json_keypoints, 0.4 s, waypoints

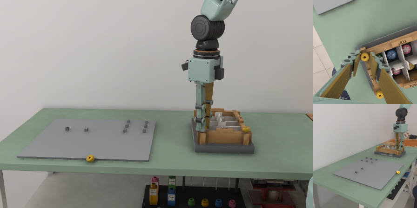R 542 -51 104, 0 0 -100, 16 -99 0, 30. Base. Camera -93 950 530, 62 -73 -29, -76 -65 0
{"arm": {"points": [541.9, -51.3, 223.7, 538.4, -26.9, 103.7, 546.3, -76.1, 103.8]}, "base": [0.0, 0.0, 0.000]}

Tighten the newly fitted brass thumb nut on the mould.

{"arm": {"points": [541.9, -51.5, 223.7, 534.0, -25.8, 103.6, 550.7, -77.8, 103.8]}}
